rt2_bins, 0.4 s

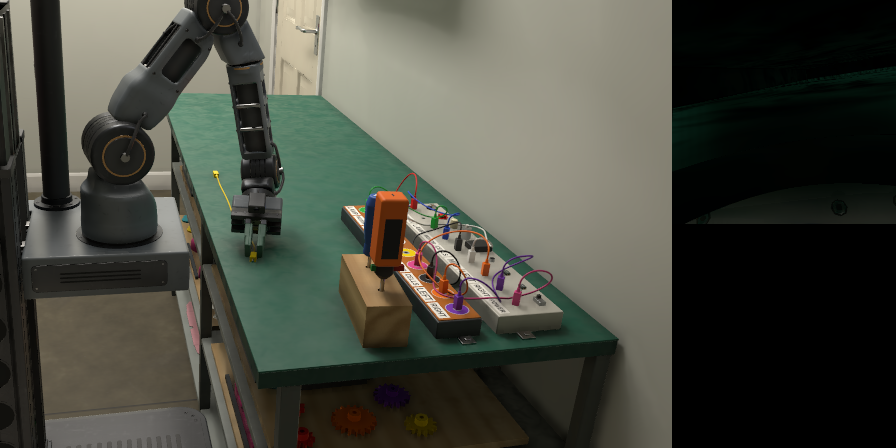R 297 -108 23, -21 -84 -50, 97 -24 -1, 11. Base. Camera 41 -1372 576, 29 89 -36, 96 -28 8

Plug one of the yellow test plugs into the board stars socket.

0 138 125 150 135 126 122 255 128 128 128
